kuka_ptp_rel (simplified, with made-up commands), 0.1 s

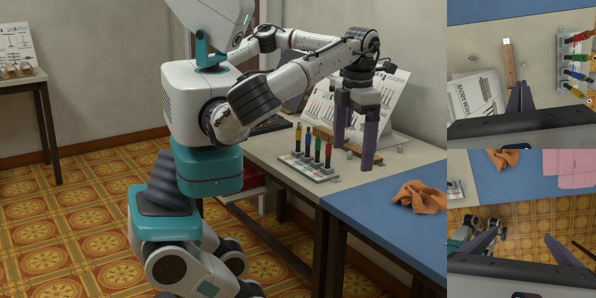R joints 13 118 11 112 126 -102 25, 306 -405 242, 0 0 -100, 0 -100 0, 128. L joints 111 16 -109 67 -67 86 -26, 556 103 116, 1 0 -100, -96 -29 -1, 4. Torso joints 195. Base. Camera -241 -1393 718, 22 90 -39, 97 -24 -2

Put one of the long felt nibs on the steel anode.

L: PTP_REL {A1 1.79, A2 2.24, A3 1.09, A4 4.70, A5 0.26, A6 0.79, A7 -1.25}
L: GRIP(0.0)
